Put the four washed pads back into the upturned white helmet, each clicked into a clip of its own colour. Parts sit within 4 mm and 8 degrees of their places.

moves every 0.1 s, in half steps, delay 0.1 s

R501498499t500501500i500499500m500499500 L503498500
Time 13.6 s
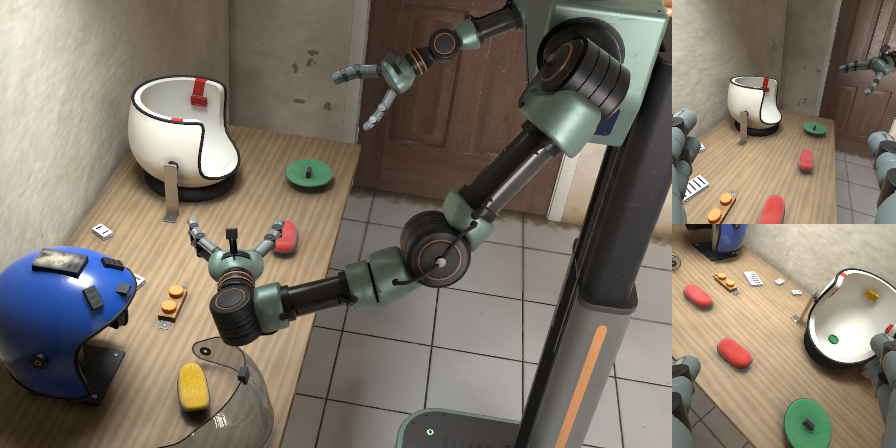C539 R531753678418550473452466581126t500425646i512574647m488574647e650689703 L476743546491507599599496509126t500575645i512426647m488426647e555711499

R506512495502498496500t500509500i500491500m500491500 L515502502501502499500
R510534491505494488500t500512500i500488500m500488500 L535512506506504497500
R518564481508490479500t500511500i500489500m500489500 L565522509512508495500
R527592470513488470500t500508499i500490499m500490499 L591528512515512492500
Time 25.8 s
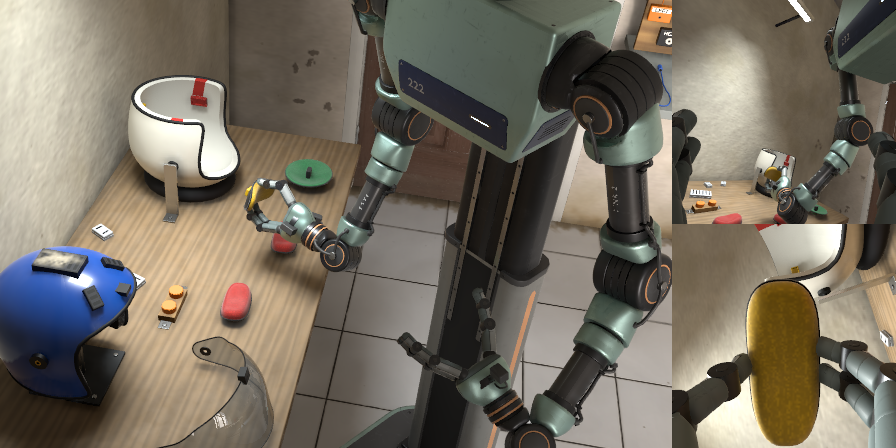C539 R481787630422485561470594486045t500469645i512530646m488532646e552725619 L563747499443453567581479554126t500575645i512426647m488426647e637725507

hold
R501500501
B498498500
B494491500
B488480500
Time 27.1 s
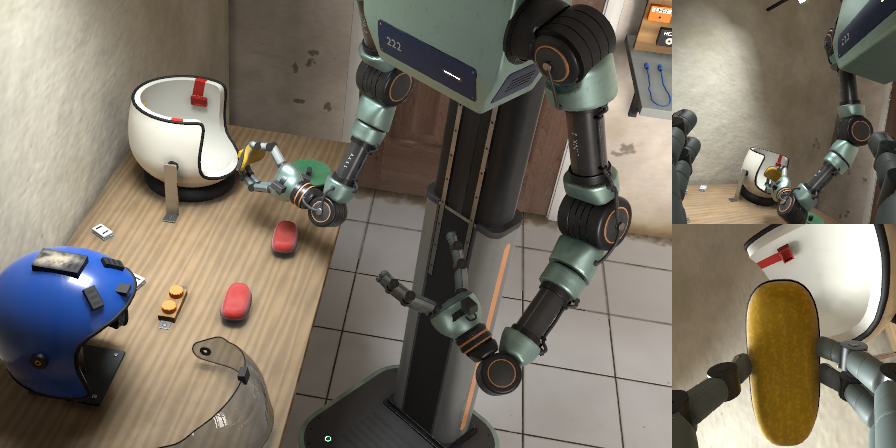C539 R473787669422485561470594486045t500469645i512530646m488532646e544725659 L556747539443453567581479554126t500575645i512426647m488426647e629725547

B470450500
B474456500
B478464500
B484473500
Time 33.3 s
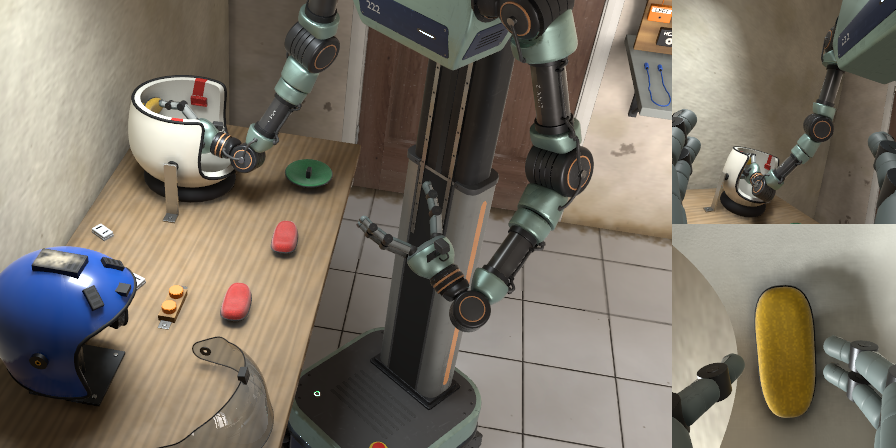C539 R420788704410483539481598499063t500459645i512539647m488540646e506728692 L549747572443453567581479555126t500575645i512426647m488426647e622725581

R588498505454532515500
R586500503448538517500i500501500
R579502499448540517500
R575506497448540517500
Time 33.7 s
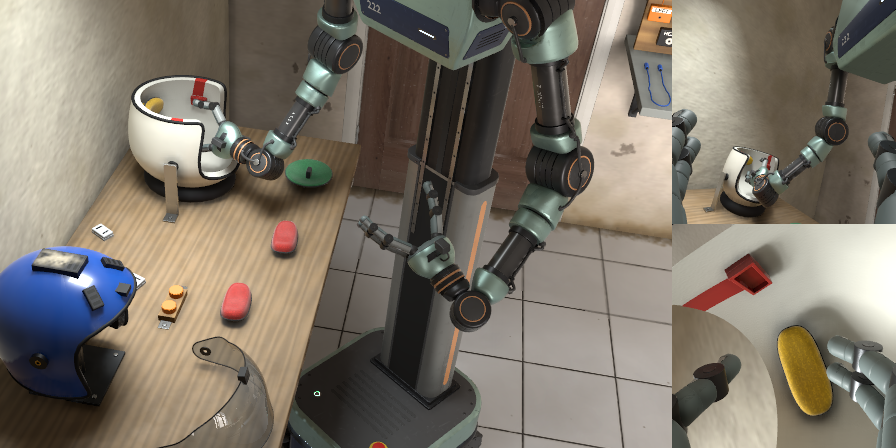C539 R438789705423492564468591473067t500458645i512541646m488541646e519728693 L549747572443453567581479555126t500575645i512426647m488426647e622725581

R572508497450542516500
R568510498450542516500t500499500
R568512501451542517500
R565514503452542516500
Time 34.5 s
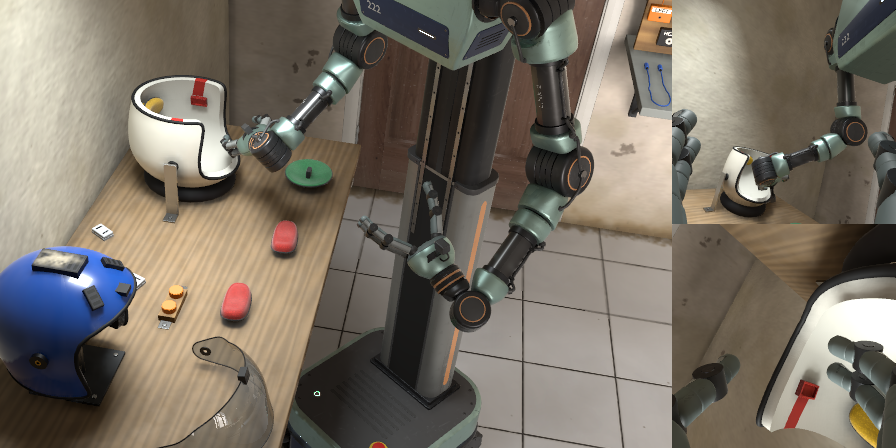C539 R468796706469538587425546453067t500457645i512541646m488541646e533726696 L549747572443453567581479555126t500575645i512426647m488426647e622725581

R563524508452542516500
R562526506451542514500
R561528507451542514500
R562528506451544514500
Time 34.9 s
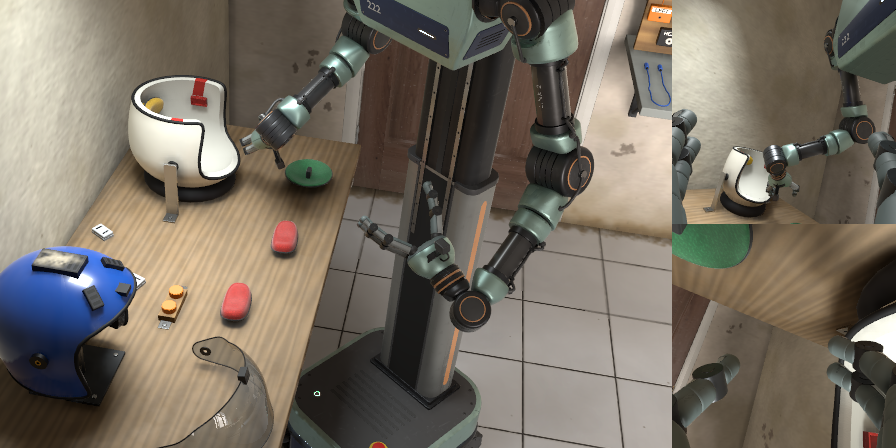C539 R482802706489565575408522467067t500457645i512542646m488541646e537721706 L549747572443453567581479555126t500575645i512426647m488426647e622725581

R562526506451544514500
R563526505451544514500
R561526505453544513500
R561526505453546513500
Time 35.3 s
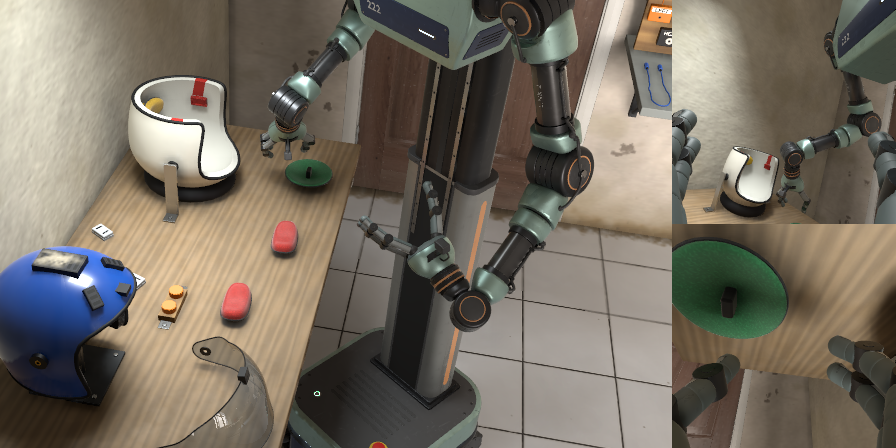C539 R495808707500587549400504493067t500457645i512542646m488541646e540711721 L549747572443453567581479555126t500575645i512426647m488426647e622725581

R559524506454544512500
R547516504464536508500
R531510504474526504500
R514506501486514502500
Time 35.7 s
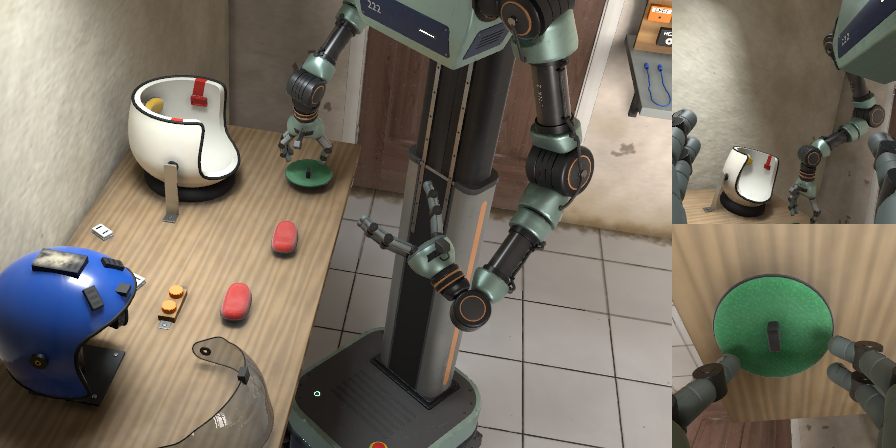C539 R507813707504598522402499522067t500457645i512542646m488541646e542699734 L549747573443453567581479555126t500575645i512426647m488426647e622725581

hold
hold
R500498500
R501500501500498500500t500504500i500496500m500496500
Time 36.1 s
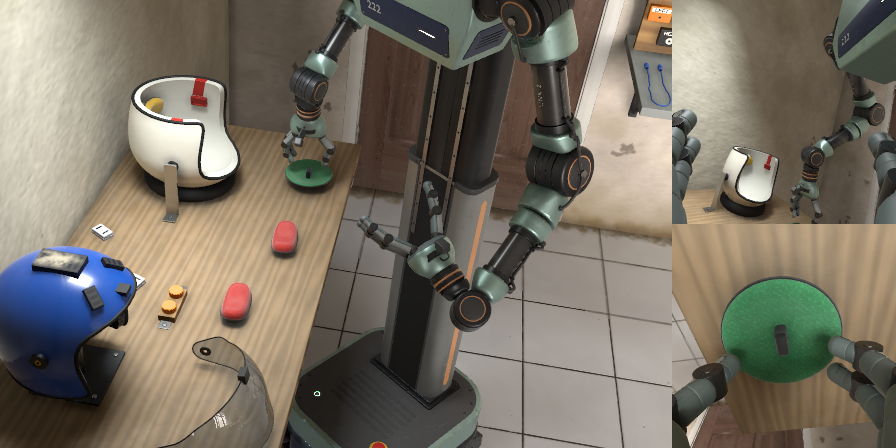C539 R508814707504598517403500526067t500457645i512542646m488541646e541697736 L549747572443453567581479555126t500575645i512426647m488426647e622725581

R503506500499492501500t500505500i500495500m500495500
R504510499497488500500i500495500m500495500
R504512499499488499500t500505500i500495500m500495500
R501514501500492500500t500505500i500495500m500495500
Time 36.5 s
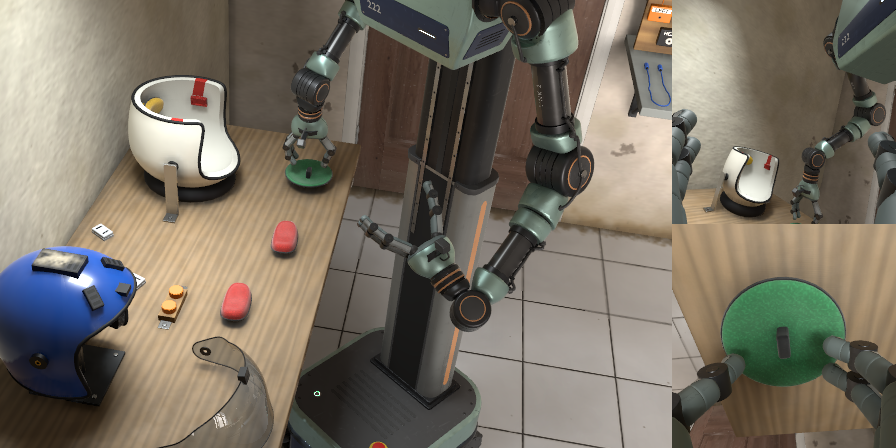C539 R508815707503599516402500520059t500461645i512537646m488537646e542697735 L549747573443453567581479555126t500575645i512426647m488426647e622725581

R499514501i500495500m500495500
R499512501t500504500i500495500m500495500
R501512501t500504500i500495500m500495500
R501512501t500504500i500495500m500495500
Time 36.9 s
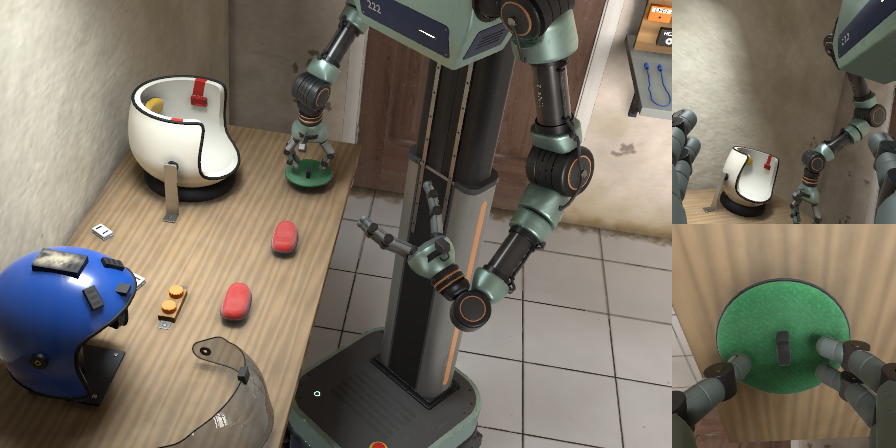C539 R508818708503599516402500518049t500466645i512532647m488532647e543699734 L549747573443453567581479555126t500575645i512426647m488426647e622725581

R501512501t500504500i500495500m500495500
R500510503t500504500i500495500m500495500
R500508503t500504500i500495500m500495500
R500508503t500504500i500495500m500495500
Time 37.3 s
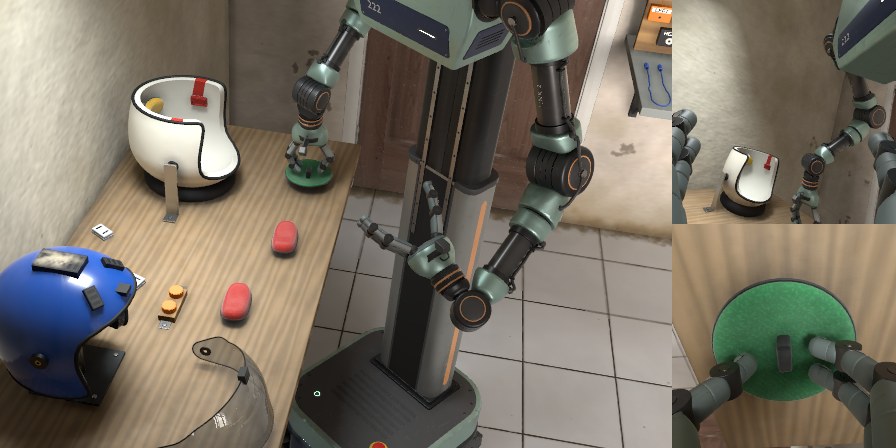C539 R509820708503599516402500518038t500471645i512526647m488526647e543700732 L549747573443453567581479555126t500575645i512426647m488426647e622725581

R500508500t500504500i500495500m500495500
R500508500t500504500i500495500m500495500
R501506501t500504500i500495500m500495500
Rt500504500i500495500m500495500
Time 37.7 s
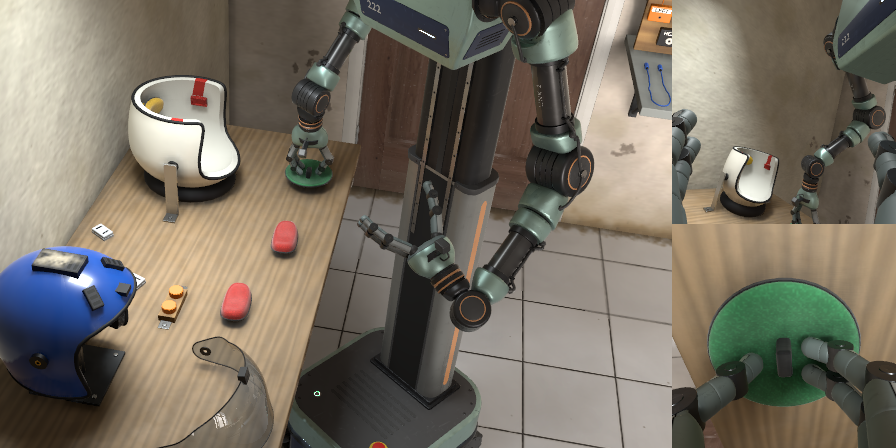C539 R509822708503599516402500518028t500476645i512521646m488521647e543701731 L549747573443453567581479555126t500575645i512426647m488426647e622725581

Rt500504500i500495500m500495500
R500500500t500504500i500495500m500495500
Rt500504500i500495500m500495500
Rt500504500i500495500m500495500
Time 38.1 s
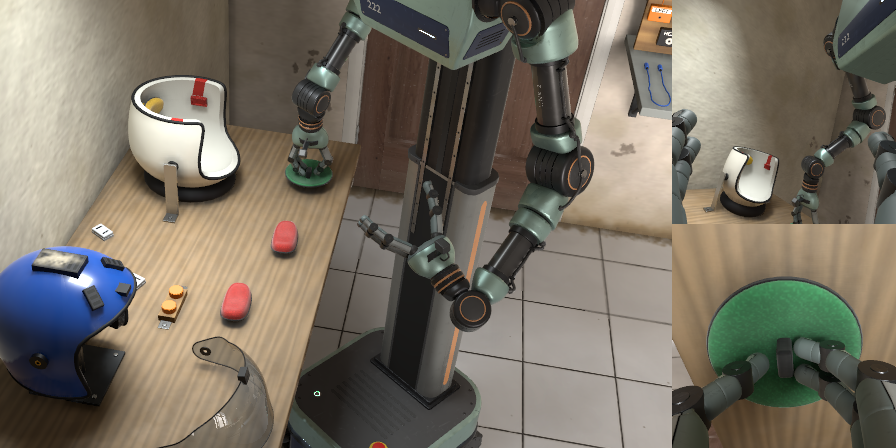C539 R509823708503599516402500518018t500480645i512515646m488515647e543702731 L549747573443453567581479555126t500575645i512426647m488426647e622725581

Rt500504500i500495500m500495500
Rt500504500i500495500m500495500
Rt500504501i500495500m500495500
Rt500504499i500497499m500496499
Rt500514494i500489495m500489495
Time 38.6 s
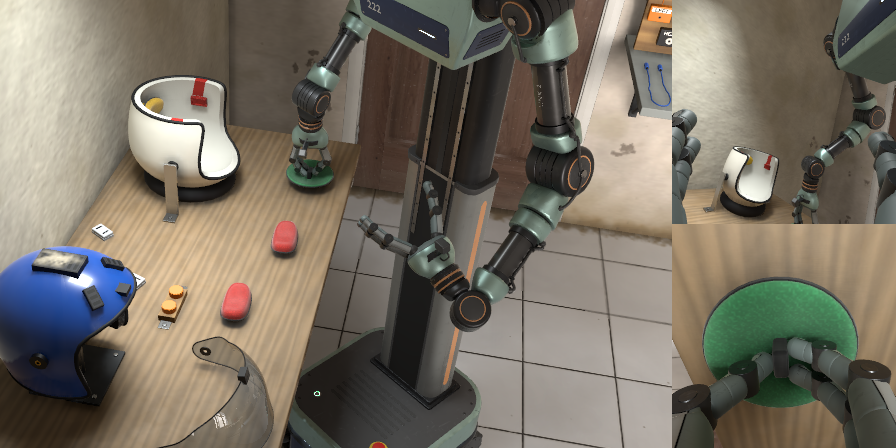C539 R509823708503599516402500518009t500484646i512510647m488510647e543702731 L549747573443453567581479555126t500575645i512426647m488426647e622725581

Rt500524487i500482490m500481490
R499498499t500526485i500479489m500479489
R499488499t500527485i500478489m500478489
R499476499
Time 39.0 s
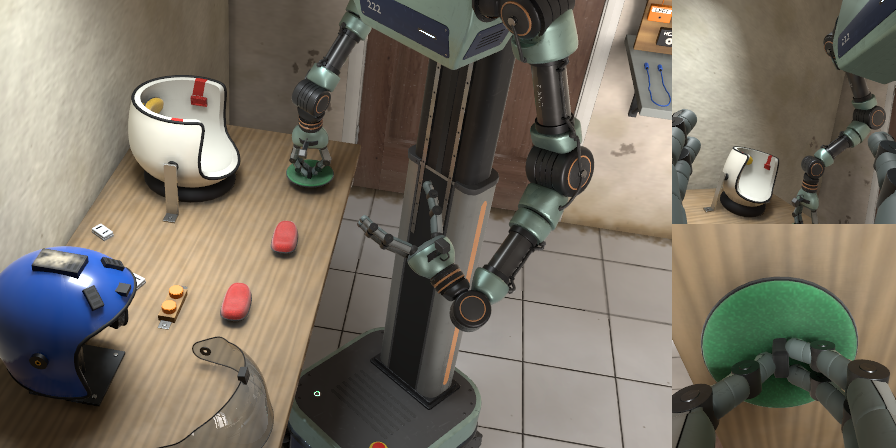C539 R509823708503599516402500518006t500486645i512509646m488509646e543702731 L549747573443453567581479555126t500575645i512426647m488426647e622725581

R494458500500496500500t500526486
R485444498500488500500
R457444491497470500500
R426448483497450500500
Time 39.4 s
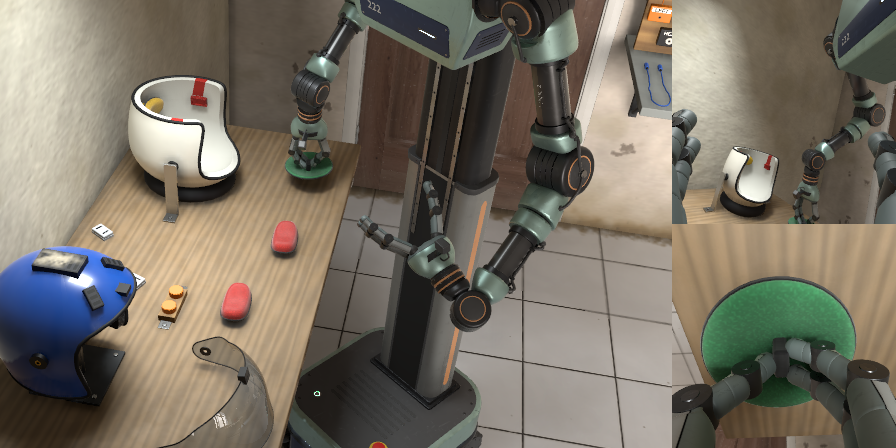C539 R507815708502599516401499514006t500486645i512509646m488509647e541697736 L549747573443453567581479555126t500575645i512426647m488426647e622725581

R405452478497436500500
R397456475496430501500
R391456474497428503500t500524487i500476487m500482491
R391460477498428504500
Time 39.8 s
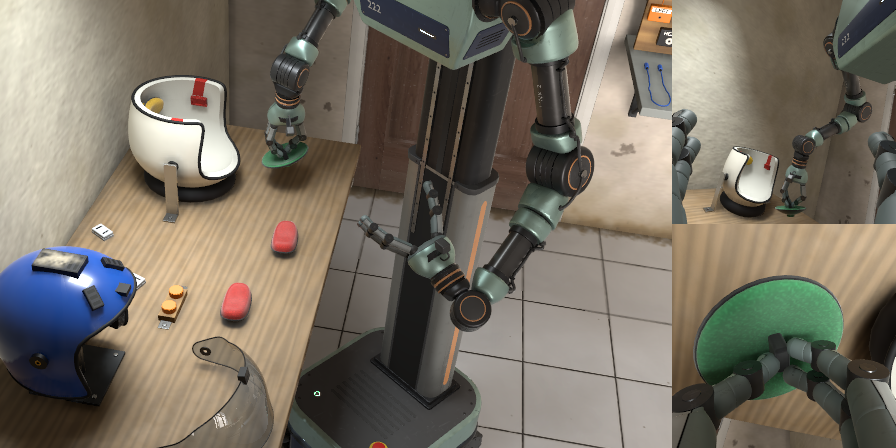C539 R489804704495599513404499472003t500488644i512510647m488506646e526692743 L549747573443453567581479555126t500575645i512426647m488426647e622725581

R389464479498426504500
R389472484500424506500
R390486491500430506500
R394498499503436506500
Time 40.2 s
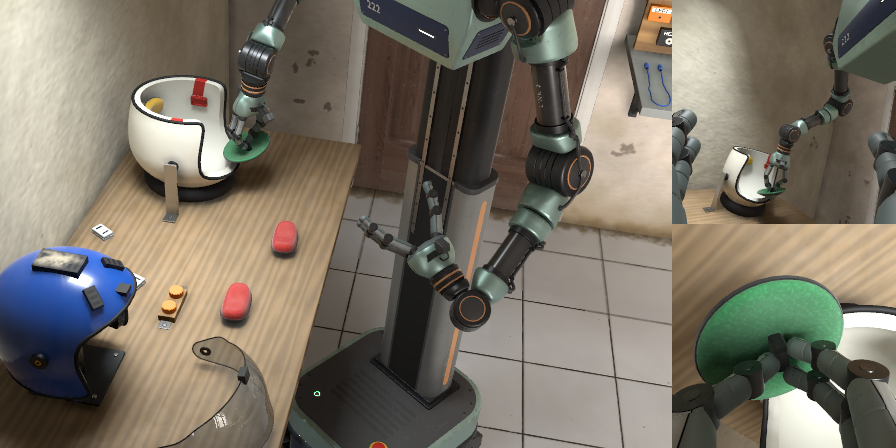C539 R465797699487599507432496427003t500488644i512510647m488506646e504687746 L549747573443453567581479555126t500575645i512426647m488426647e622725581

R418504504503454506500
R446506506503470503500
R476504503501486501500
hold
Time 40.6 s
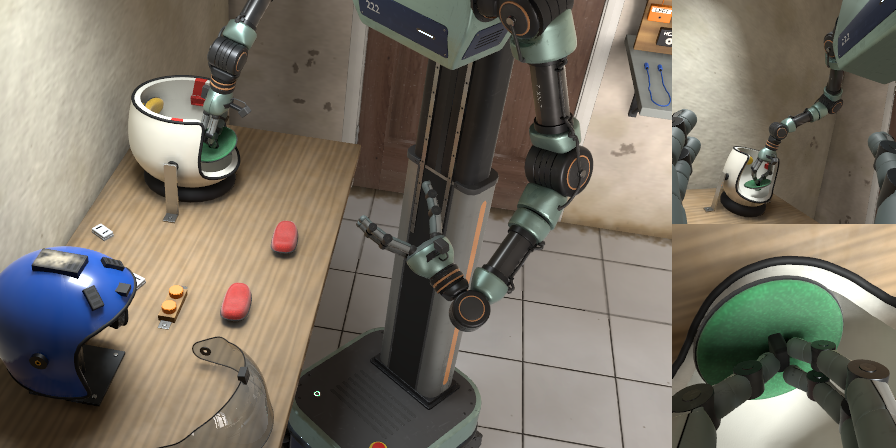C539 R447798699482598503462496408003t500488644i512510647m488506646e494687744 L548747573442453567581479555126t500575645i512426647m488426647e622725581

R503498500
hold
Rt500523487i500475486
hold
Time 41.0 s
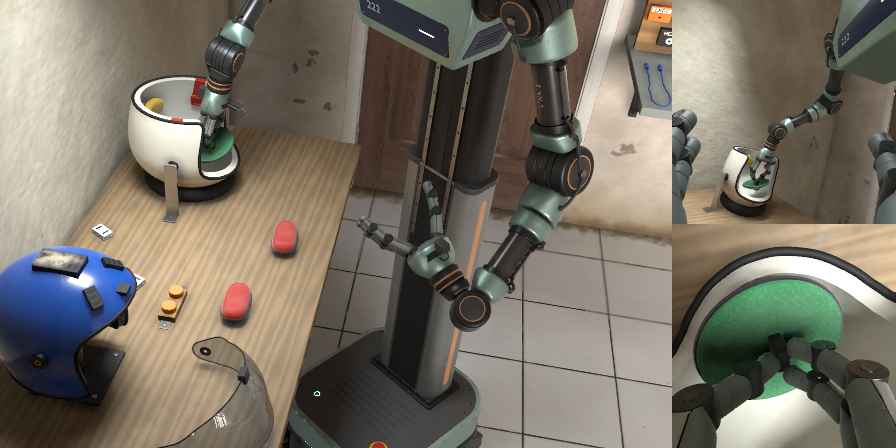C539 R446798700482598503463496407003t500488644i512510647m488506646e494687743 L549747573442453567581479555126t500575645i512426647m488426647e622725581

hold
R504498499
R504498499500498500500
hold
R500498500500500500500
hold
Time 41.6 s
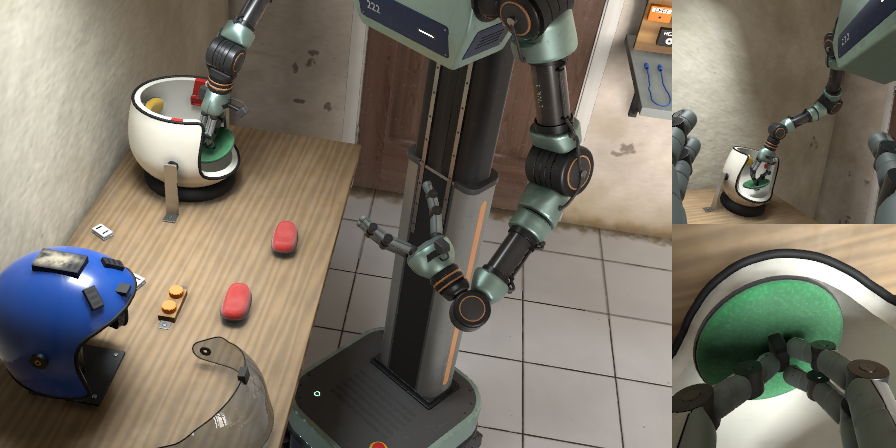C539 R447798699482598503464496407003t500488644i512510647m488506646e494687743 L549747573443453567581479555126t500575645i512426647m488426647e622725581

R500490500
R503480500
R517476498500510503500
R541478492495526507500
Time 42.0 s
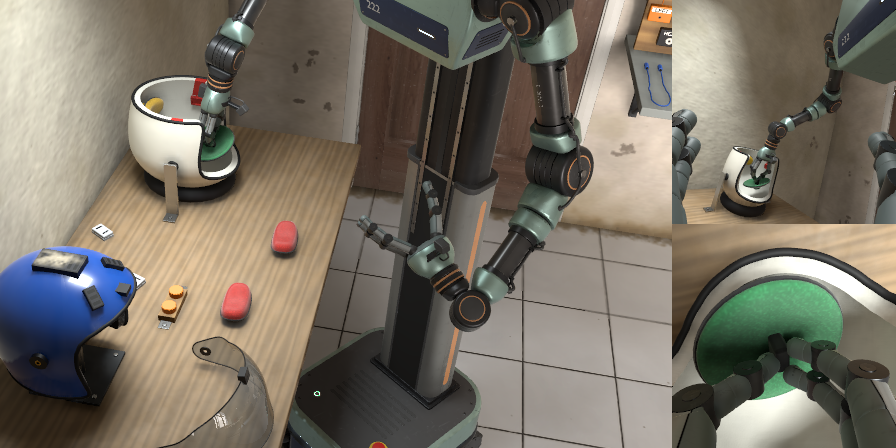C539 R446796700482598503464496407003t500488644i512510647m488506646e492685744 L549747573443453567581479555126t500575645i512426647m488426647e622725581

R570488494495544512500
R594500499498558515500t500523488i500474485m500483491
R609508507498570518500
R614512513499574520500
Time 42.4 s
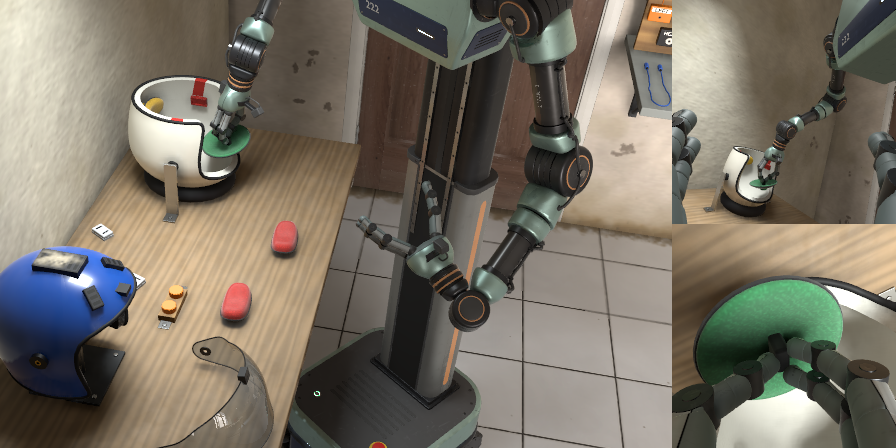C539 R459794699476597507439490421003t500488644i512510647m488506646e502684747 L548747573442453567581479555126t500575645i512426647m488426647e622725581

R612522520500572518500
R614534522501574516500
R612544520501570516500
R611550519502568517500
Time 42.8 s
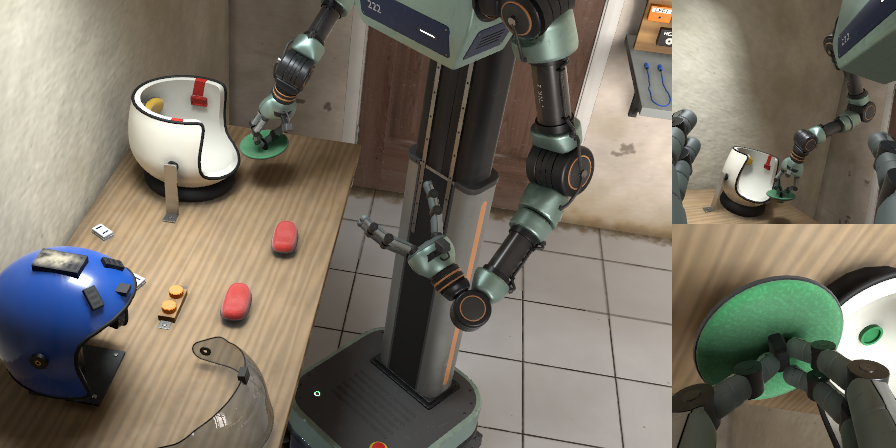C539 R483799703471593521409480463003t500488644i512510647m488506646e536694740 L549747573443453567581479555126t500575645i512426647m488426647e622725581

R603552515503562516500
R590552513504552513500
R567550509501538510500
R537546505500522506500
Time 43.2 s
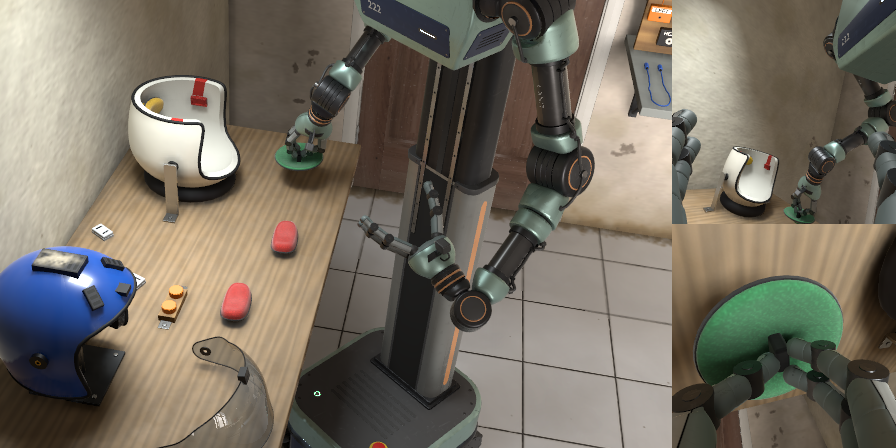C539 R504810707473589536405469504003t500488644i512510647m488506646e559699723 L549747572443453567581479555126t500575645i512426647m488426647e622725581

R511538503
R501526501
R499516501
hold
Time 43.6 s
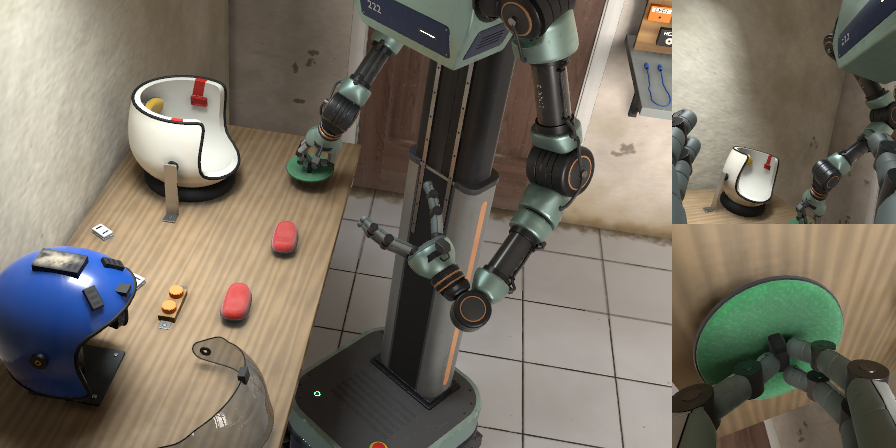C539 R509818708474589538407467514003t500488644i512510647m488506646e560702718 L549747572443453567581479555126t500575645i512426647m488426647e622725581

R500500500
Rt500522488i500473484m500483492
hold
R500502500
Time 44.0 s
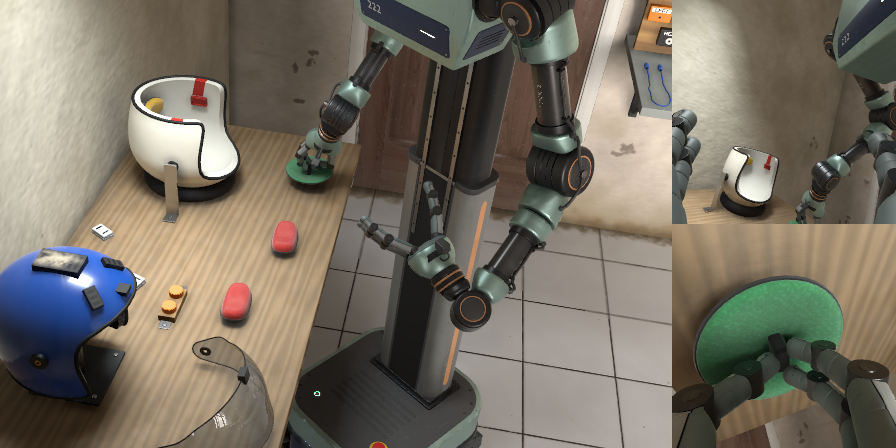C539 R509819708474589538407467514003t500488644i512510647m488506646e559703717 L549747572443453567581479555126t500575645i512426647m488426647e622725581

R499506501
R499510501
R500512500
R500512500
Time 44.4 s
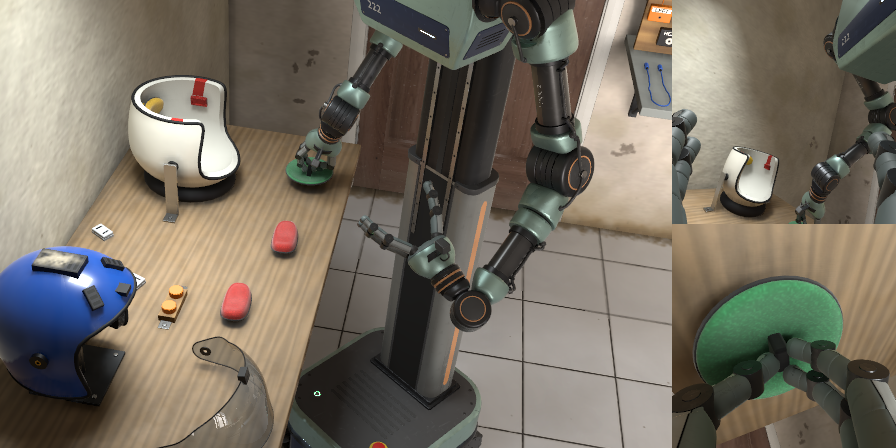C539 R509820708474589538407467514003t500488644i512510647m488506646e559704717 L549747572443453567581479555126t500575645i512426647m488426647e622725581

R499510499
R500510500
R500500500
hold
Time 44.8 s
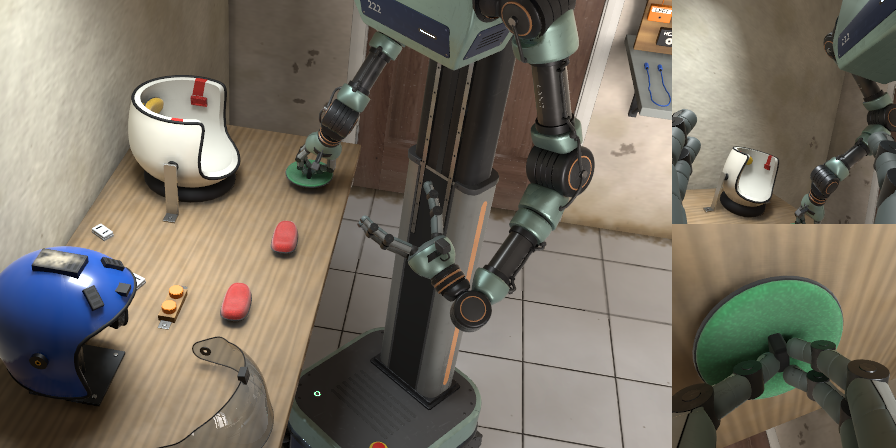C539 R509822708474588539407467513003t500488644i512510647m488506646e558705716 L549747572443453567581479555126t500575645i512426647m488426647e622725581

hold
hold
hold
hold
Rt500515493i500481490m500489495
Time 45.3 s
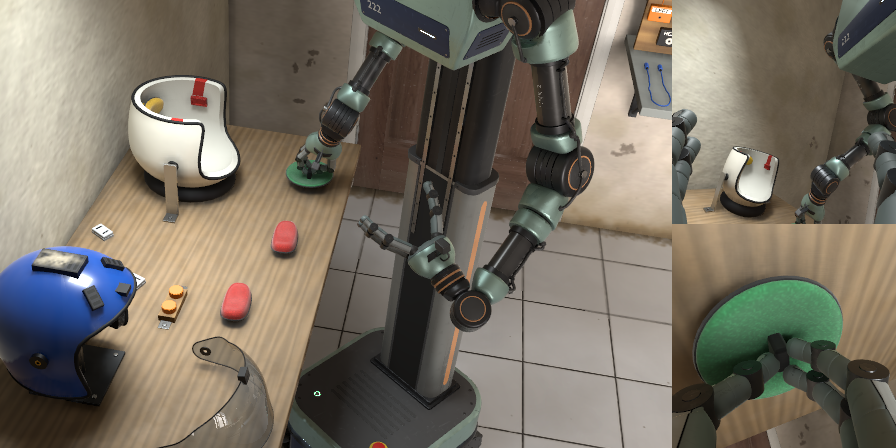C539 R510821708474589538407467514003t500488644i512510647m488506646e558705716 L549747572443453567581479555126t500575645i512426647m488426647e622725581

Rt500504499i500495498m500497499
Rt500499500i500501500m500501500
Rt500498500i500502500m500503500
Rt500497500i500503500m500504500
R497500500t500494500i500506499m500508500
Rt500484501i500516499m500521501
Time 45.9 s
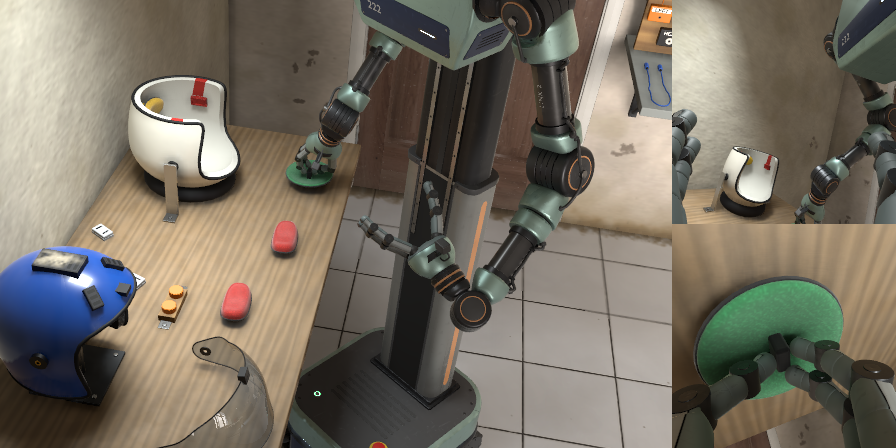C539 R510822708474589538407467514009t500485644i512513647m488509646e558705716 L549747572443453567581479555126t500575645i512426647m488426647e622725581

Rt500487501i500513499m500523500
Rt500493501i500509500m500513501
Rt500497500m500504500
Rm500498500
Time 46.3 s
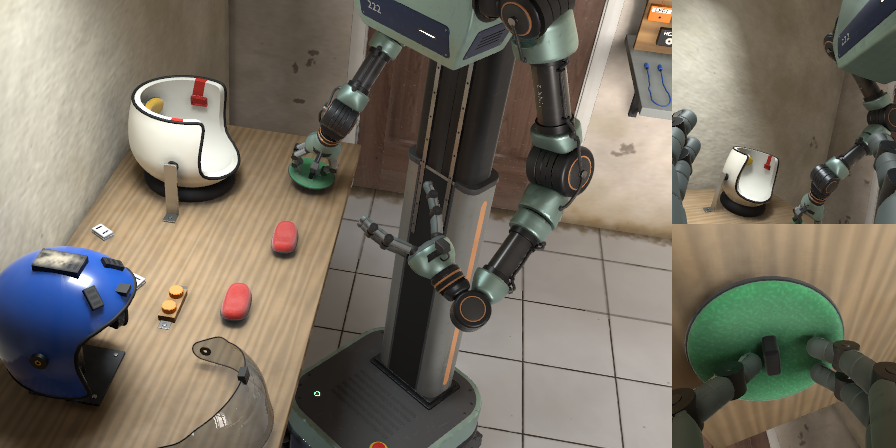C539 R509821708474589538407467513036t500474645i512526646m488528646e558705716 L549747572443453567581479555126t500575645i512426647m488426647e622725581

Rm500498500
R500496500t500497501i500501500
R500486500
R500474500t500499501
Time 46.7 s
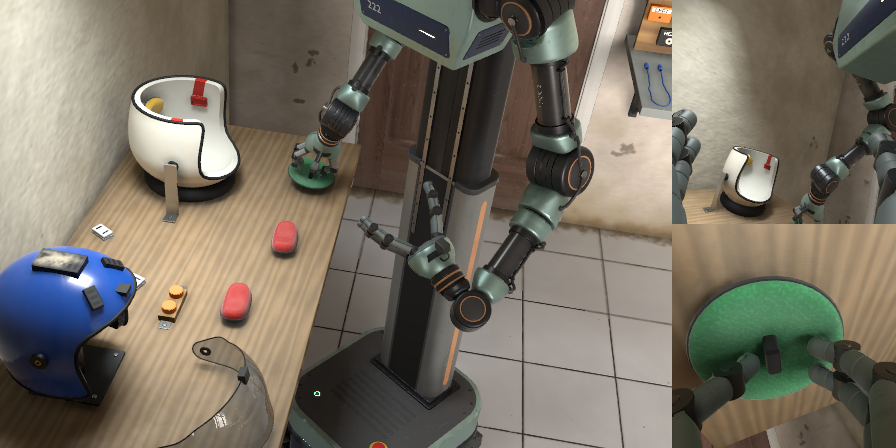C539 R509821708474589538407467513037t500472645i512526647m488526646e558705716 L549747572443453567581479555126t500575645i512426647m488426647e622725581

R500460500t500501500
R500454500500502500500
R500460500
R499472501
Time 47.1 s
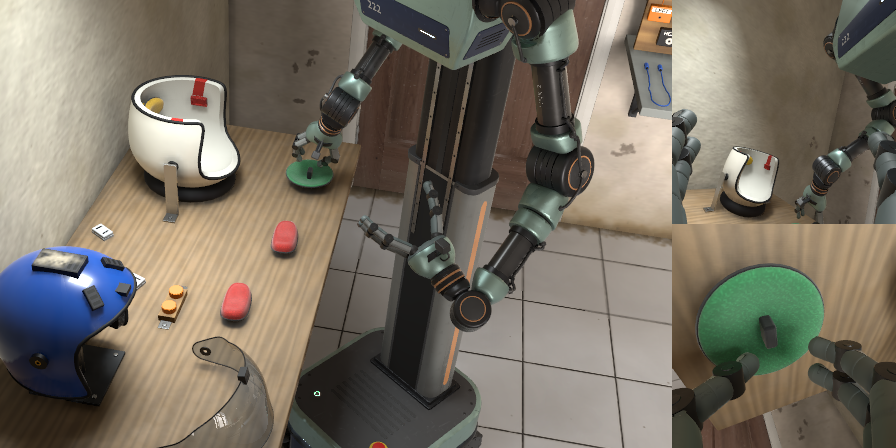C539 R510813708475589538407467514037t500472646i512527647m488526647e561700719 L549747572443453567581479555126t500575645i512426647m488426647e622725581

hold
R500496500
hold
hold
hold
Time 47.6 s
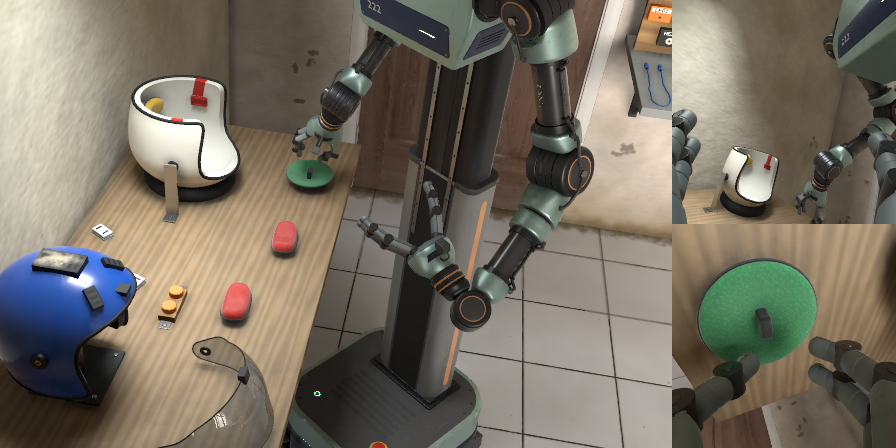C539 R510810708474589538407467514037t500472645i512527647m488526647e562698720 L549747572443453567581479555126t500575645i512426647m488426647e622725581

hold
R496502501
hold
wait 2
R500500500496500496500t500496500i500504500m500505500
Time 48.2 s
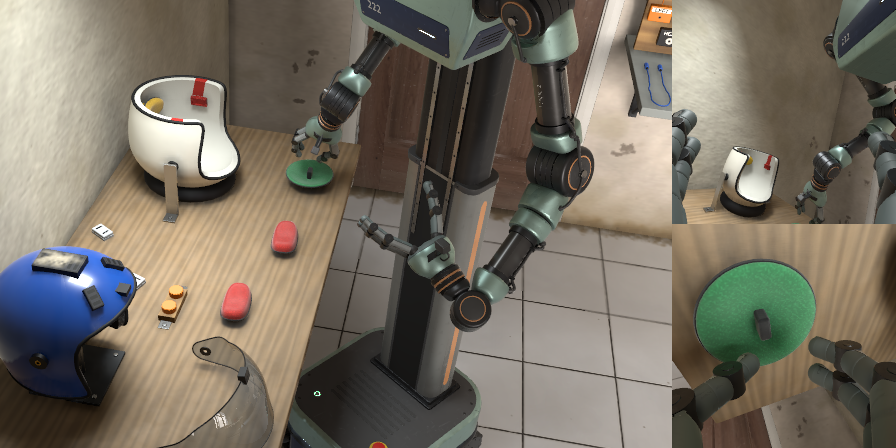C539 R509810708474589538407467514037t500472645i512527647m488526647e562698721 L549747573443453567581479555126t500575645i512426647m488426647e622725581

R500504500493500490500
R497506500487498482500t500496500m500504500
R493508498480498475500
R493508498478498469500
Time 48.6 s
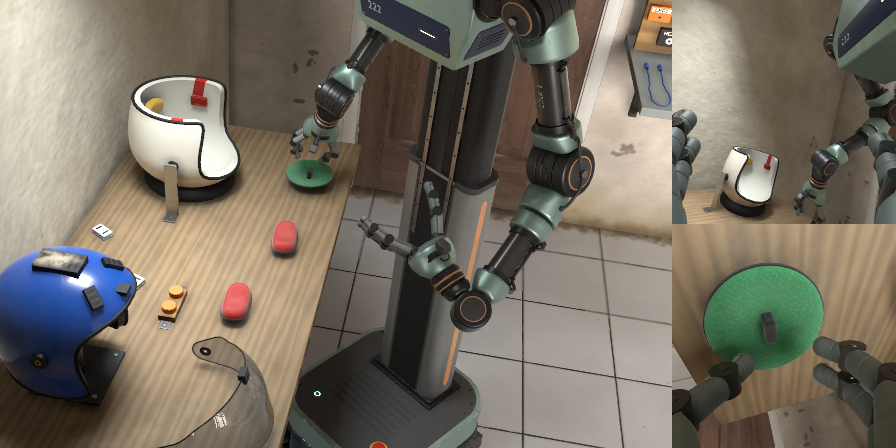C539 R509812708483593532404477516045t500469646i512530647m488531647e558698724 L549747572443453567581479555126t500575645i512426647m488426647e622725581

R494508497478500469500
R497504497484500477500
R499502499489500485500
R500500497493500493500
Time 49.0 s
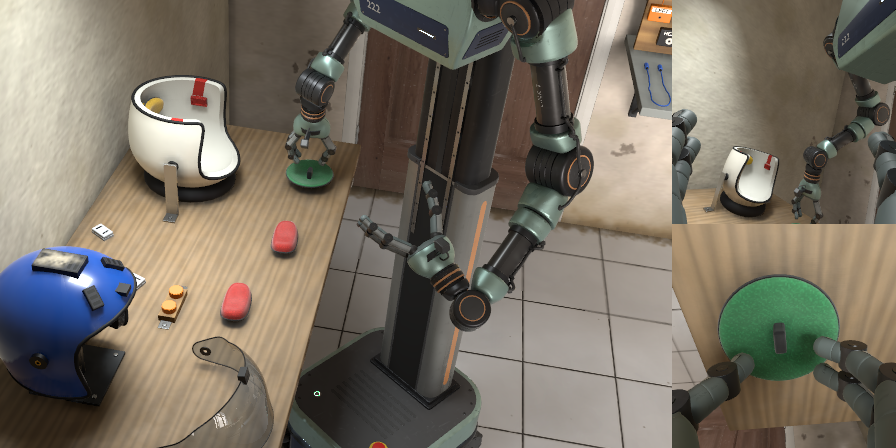C539 R508813707501598519401497517046t500468646i512531647m488531647e546697734 L549747573442453567581479555126t500575645i512426647m488426647e622725581

R501500499497500497500
hold
hold
R500510503t500504500i500496500m500496500
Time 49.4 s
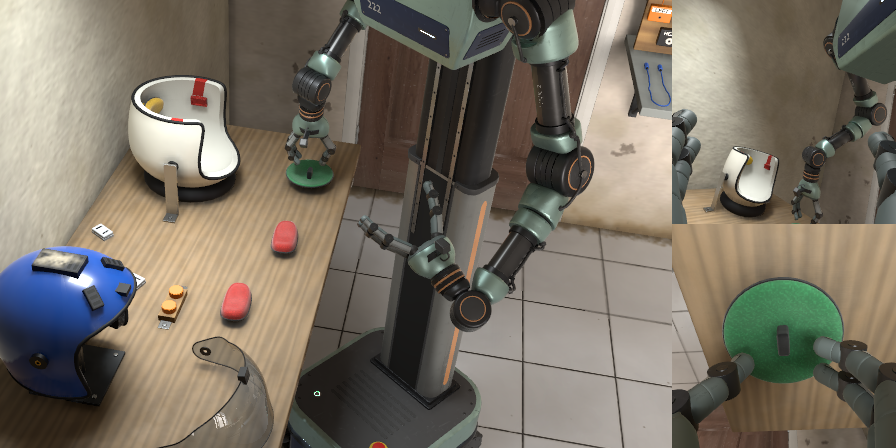C539 R509813706503598517401500517046t500468646i512531647m488531647e543697735 L549747572443453567581479555126t500575645i512426647m488426647e622725581

R501522504t500505500i500495500m500495500
R503528503t500505500i500495500m500495500
R503526503t500505500i500495500m500495500
R501524504t500505500i500495500m500495500
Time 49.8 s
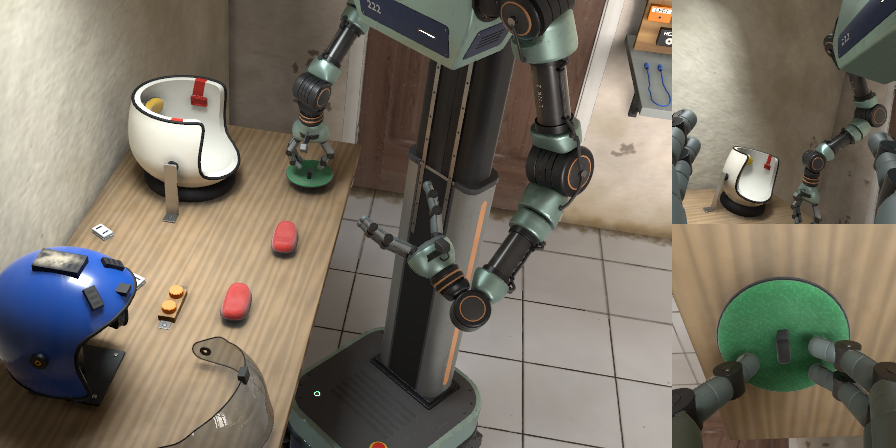C539 R509818707503598517401500517036t500473645i512526647m488526647e543699733 L549747573443453567581479555126t500575645i512426647m488426647e622725581

R501520504t500505500i500495500m500495500
R500516503t500505500i500495500m500495500
R500512503t500505500i500495500m500495500
Rt500505500i500495500m500495500
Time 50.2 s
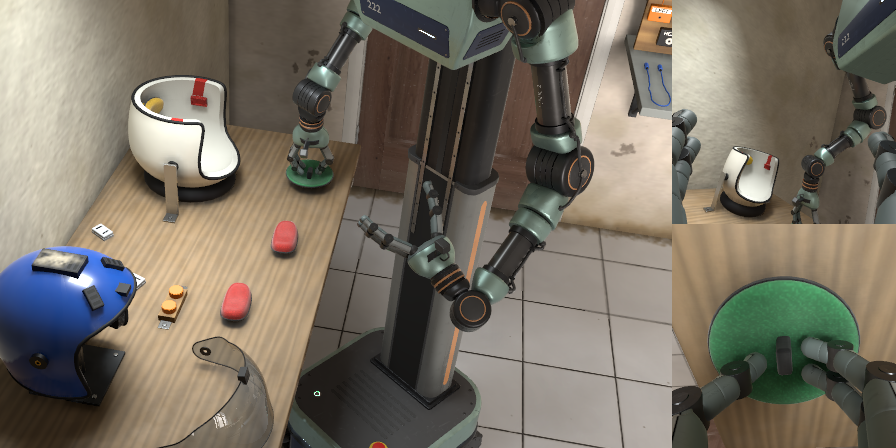C539 R509822708503598517401500517025t500479645i512521647m488521647e543701731 L549747573443453567581479555126t500575645i512426647m488426647e622725581

Rt500505500i500495500m500495500
Rt500505500i500495500m500495500
Rt500505500i500495500m500495500
Rt500505500i500495500m500495500
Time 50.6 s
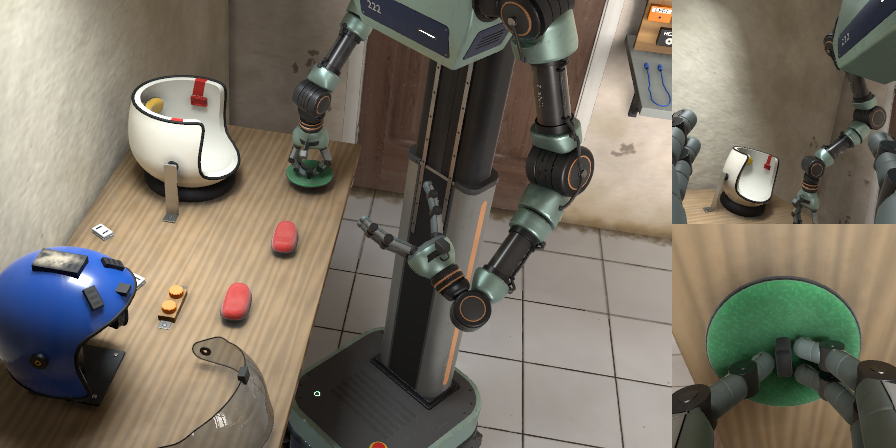C539 R509823708503598517401500517013t500484645i512515647m488515647e543702731 L549747573443453567581479555126t500575645i512426647m488426647e622725581

Rt500505500i500495500m500495500
Rt500501500i500499500m500499500
Rt500511495i500492497m500492497
Rt500521488i500484492m500484492
Rt500527484i500479489m500478489
